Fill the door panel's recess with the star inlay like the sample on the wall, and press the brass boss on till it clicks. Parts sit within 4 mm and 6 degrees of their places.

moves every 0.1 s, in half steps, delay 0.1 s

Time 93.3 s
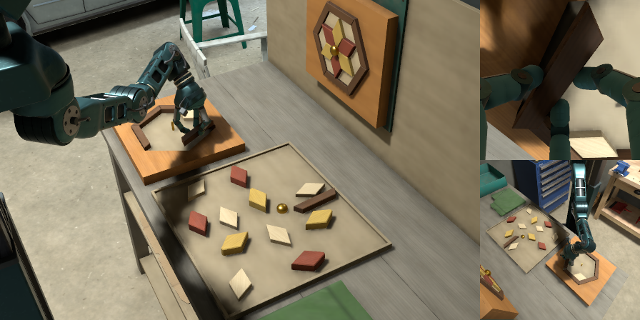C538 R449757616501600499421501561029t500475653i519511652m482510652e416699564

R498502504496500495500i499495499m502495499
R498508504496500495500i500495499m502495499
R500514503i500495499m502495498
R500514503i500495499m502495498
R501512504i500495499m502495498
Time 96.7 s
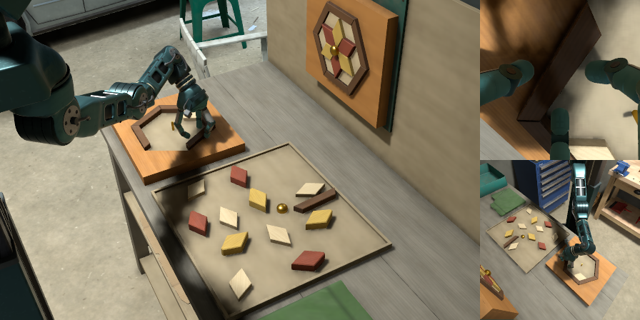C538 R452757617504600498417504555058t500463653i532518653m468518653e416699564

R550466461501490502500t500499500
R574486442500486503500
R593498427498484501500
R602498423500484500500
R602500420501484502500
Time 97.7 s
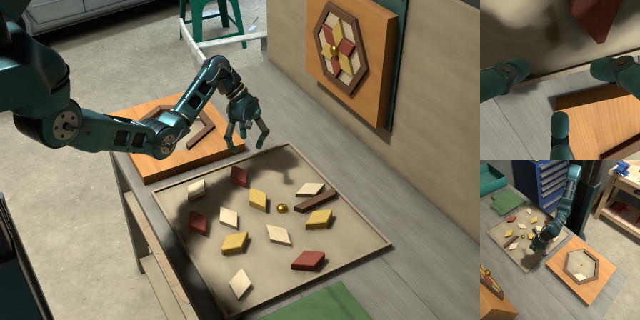C538 R495751583501600499405502532061t500461653i533519653m466519653e438714540

R604500421500484500500
R604500421501484502500
R604500421503482500500
R599500422503482500500
R587512432502486499500
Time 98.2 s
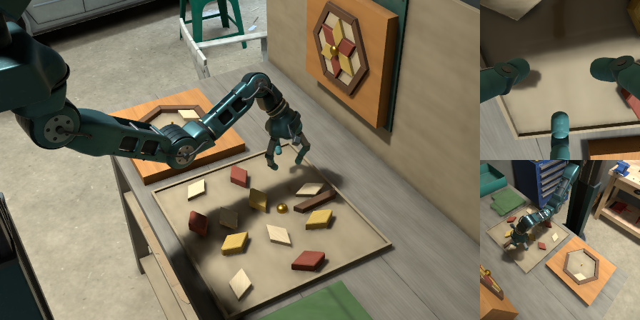C538 R521751563500600500401500516061t500461653i533519653m466519653e452709529

R568522447500490500500
R539536469500492500500
R517536486
R503526498
hold
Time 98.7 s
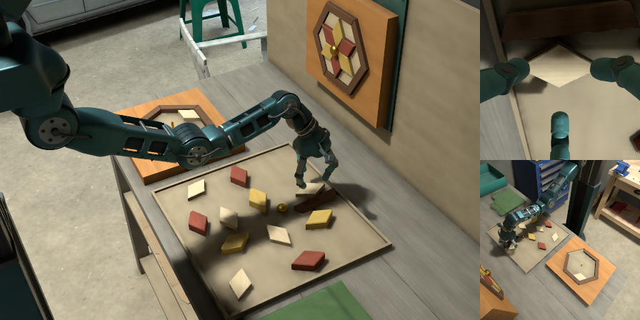C538 R534758553499600500400499509061t500461653i533519653m466519653e458706524

hold
hold
hold
R500518500
R500534500
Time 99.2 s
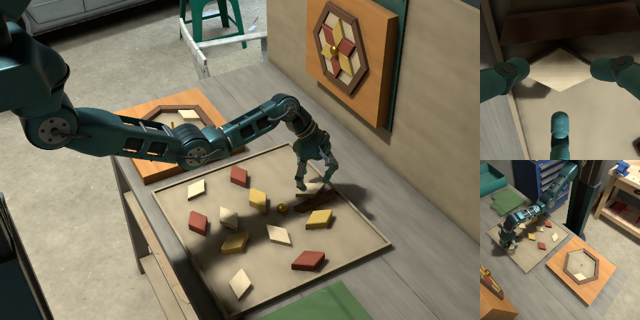C538 R534760553500600500400500509061t500461653i533519653m466519653e458706524

R500544500
R501538502
R500524500
hold
hold
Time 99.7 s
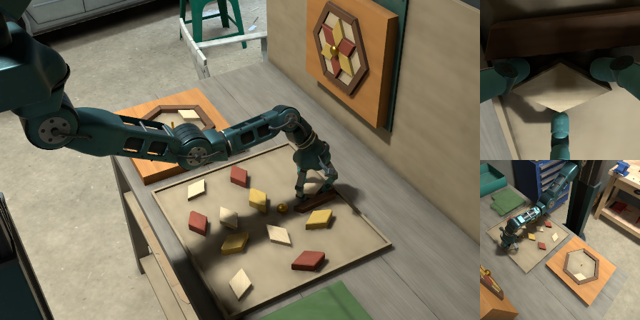C538 R534767553500600500400500509061t500461653i533519653m466519653e458706524

R500500500
hold
Rt500504500i497499500m503498500
Rt500506500i496497500m505497500
Rt500506500
Rt500501500i499499500m501499500
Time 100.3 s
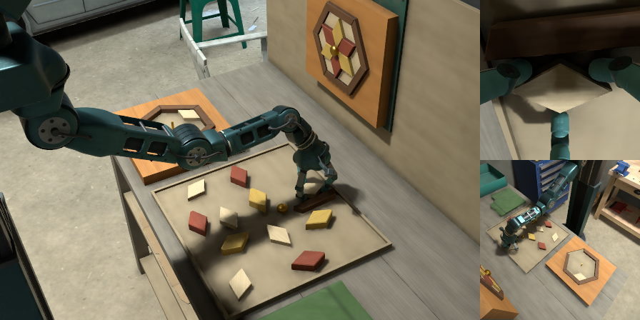C538 R534768553500600500400500509054t500465653i531518653m469518653e458706524

Rt500504498i495497498m505497498
Rt500507498i491495497m510494497
R500496500t500509497i489494496m512493496
R500480500
R497458502
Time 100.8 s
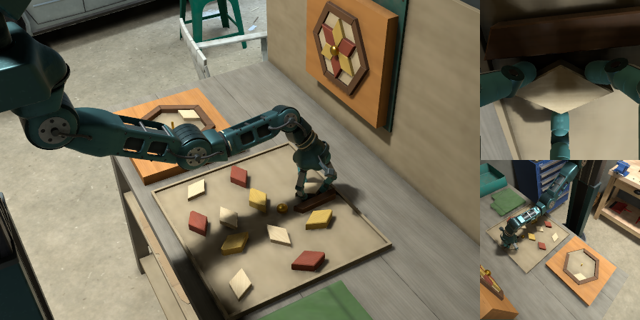C538 R534766553500600500400500509050t500468652i529517652m470517652e458706524

R485436510500496500500
R468426520500492500500
R438440541500484500500
R410464560500476500500
R390488574498470501500
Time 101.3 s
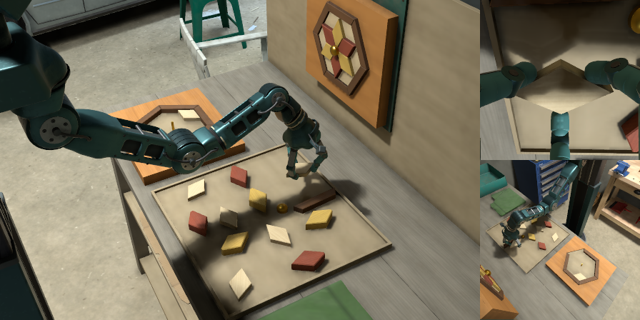C538 R522752561501600501400501499050t500468652i529517652m470517652e450713527

R385496577498470501500
R385500577498470501500
R385502577501470502500
R386502574501470502500
R386500574500470503500i490496497m512493496
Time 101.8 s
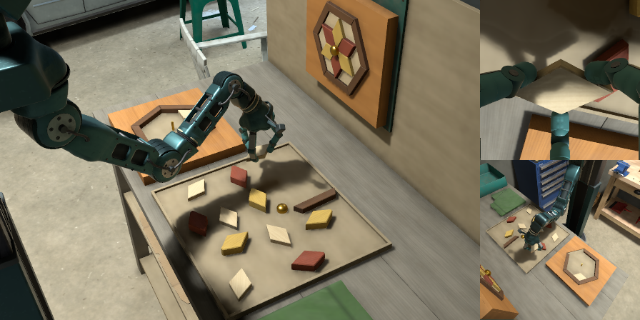C538 R493751580501600500404501472050t500468652i529517652m470517652e434723533

R387500576498470501500i490496497
R385500577500470500500i490496497
R385500577501470502500i490496497
R386500574500470503500i490496498
R387500576501470502500i490496498
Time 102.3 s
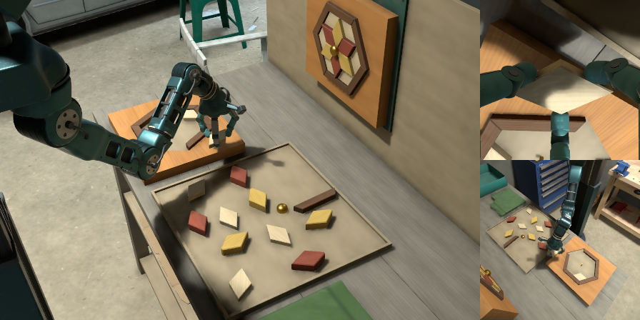C538 R463751600500600500415500447050t500468652i529517652m470517652e420725540

R387500576501470502500i490496497
R387500576500470500500i490496497
R387500576500470500500i490496497
R385498577501470502500i490497497
R387500573501470502500i490497497
